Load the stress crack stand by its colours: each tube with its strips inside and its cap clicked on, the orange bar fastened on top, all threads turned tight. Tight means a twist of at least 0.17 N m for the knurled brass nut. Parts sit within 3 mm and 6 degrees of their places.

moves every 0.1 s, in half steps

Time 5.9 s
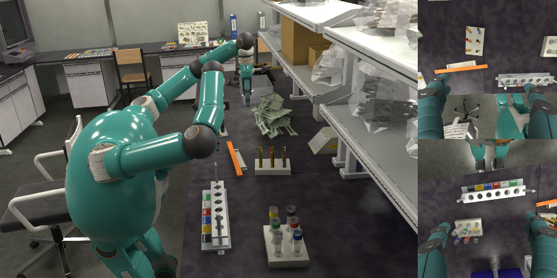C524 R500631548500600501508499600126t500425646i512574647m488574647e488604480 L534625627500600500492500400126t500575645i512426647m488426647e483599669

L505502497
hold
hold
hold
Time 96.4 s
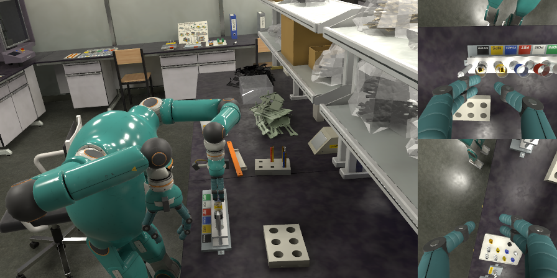C524 R466649443501600500596499526042t500470646i512529646m488529647e393606427 L498676530500600500503500600025t500520646i512480647m488476647e513627601

L542456581500460500500
L547476589500452502500
L549490590502446502500
L549496590502442500500
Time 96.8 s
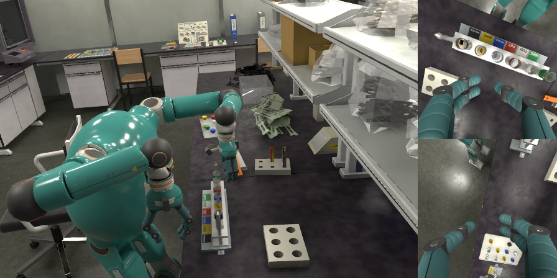C524 R466649443501600501596499526042t500470646i512529646m488529647e394606427 L508671550499600500466500594023t500520646i512480647m488480647e514623621

L547502589502442500500
L545506585500442500500e485492585
L542508581500440500500
L540508577502440500500
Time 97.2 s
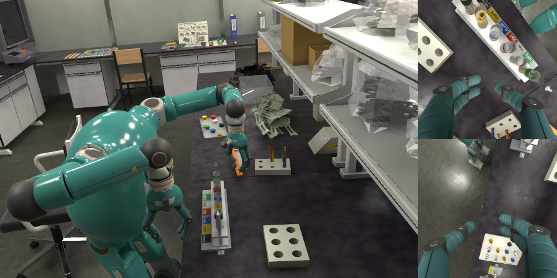C524 R466649443501600500596499526042t500470646i512529646m488529647e394606427 L518673569500600500427500569023t500520646i512480647m488480647e511622640

L540510573502442500500
L540512571500442500500
L540514571500440500500
L538514571500440500500
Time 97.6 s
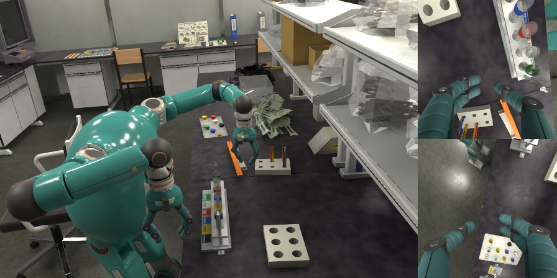C524 R466649443501600500596499526042t500470646i512529646m488529647e394606427 L526675585499600500405499530023t500520646i512480647m488480647e505622654

L538514571500440500500
L538514571500440500500
L538514571500442500500
L540514571502440500500e473490536
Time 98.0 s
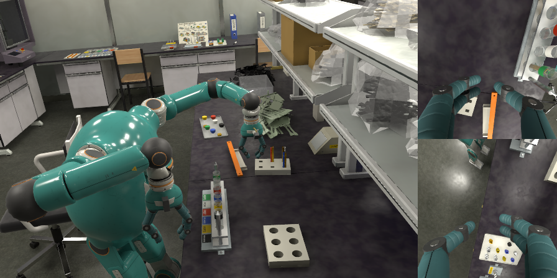C524 R466649443501600500596499526042t500470646i512529646m488529647e394606427 L534679601499600500401499484023t500520646i512480647m488480647e499622664

L540516573502440500500
L540516575500442500500
L540518577500442500500
L544518581500440500500
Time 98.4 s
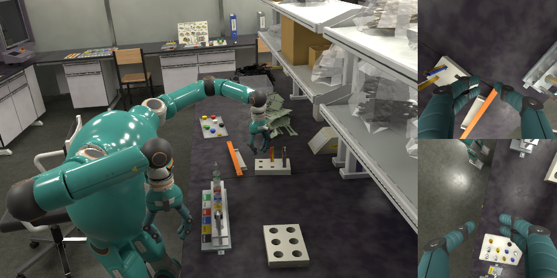C524 R466649443501600500596499526042t500470646i512529646m488529647e394606427 L544682618499600500419499442023t500520646i512480647m488480647e494621671

L545520585502440500500
L545520587502444500500
L547522589500446498500
L549524590500446498500
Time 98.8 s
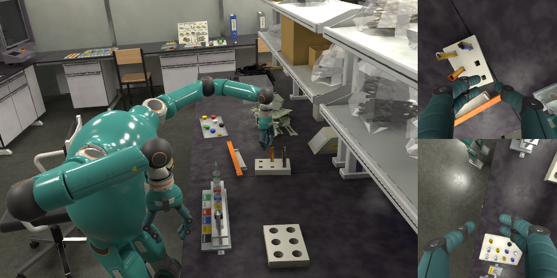C524 R466649443501600500596499526042t500470646i512529646m488529647e394606427 L554687637499600500451499413023t500520646i512480647m488480647e491622674

L547526589502450500500
L540526573502460500500
L530524554502468498500
L517518533500480498500
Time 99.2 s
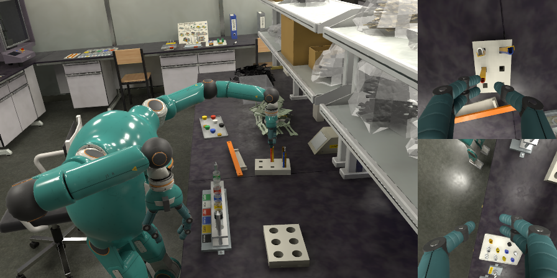C524 R466649443501600500596499526042t500470646i512529646m488529647e394606427 L562692652499600500478500402023t500520646i512480647m488480647e491626674

L505510514500492500500
L502502502
hold
hold
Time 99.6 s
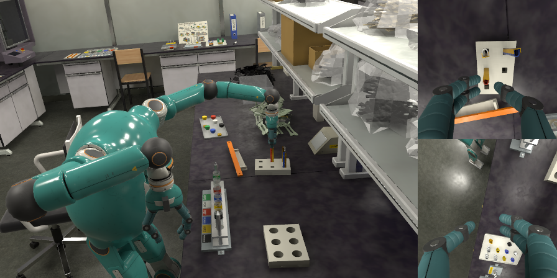C524 R466649443501600500596499526042t500470646i512529646m488529647e394606427 L562693653499600500480500402023t500520646i512480647m488480647e492626674

L500514498
L500528498502502498500
L500526500
L500516500
